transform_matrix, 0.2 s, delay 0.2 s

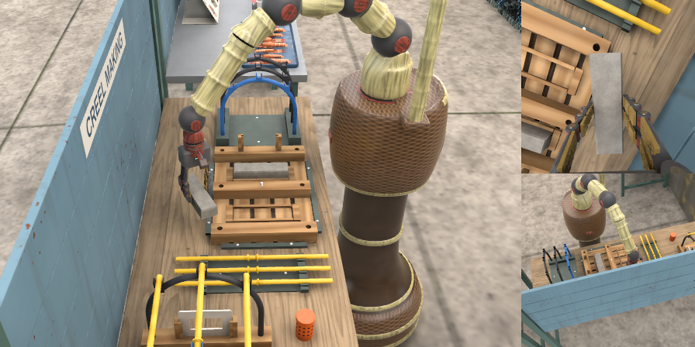R 669 242 121, 1 0 -100, 91 42 1, 55. Base. Camera 532 1703 1324, -4 -79 -61, -100 4 1
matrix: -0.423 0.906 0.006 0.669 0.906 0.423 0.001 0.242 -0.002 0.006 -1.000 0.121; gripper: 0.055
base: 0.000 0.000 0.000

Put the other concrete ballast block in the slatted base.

matrix: -0.675 0.738 0.000 0.618 0.738 0.675 0.002 0.241 0.002 0.002 -1.000 0.134; gripper: 0.046
